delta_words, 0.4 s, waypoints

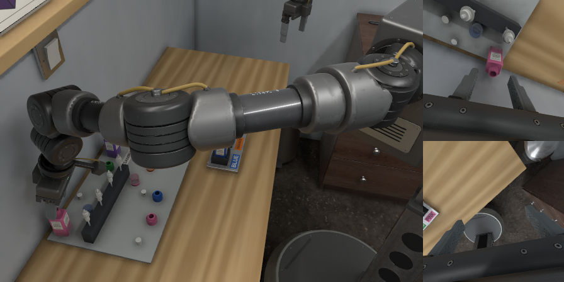R 308 611 1231, 0 100 0, 68 0 73, 110. L -339 692 522, -26 97 1, -4 0 -100, 55. Base. Camera 815, 2 68 73, 100 -3 0

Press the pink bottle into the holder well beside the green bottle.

R right 0 L left 3 down 4 tipaway 0 B500500500
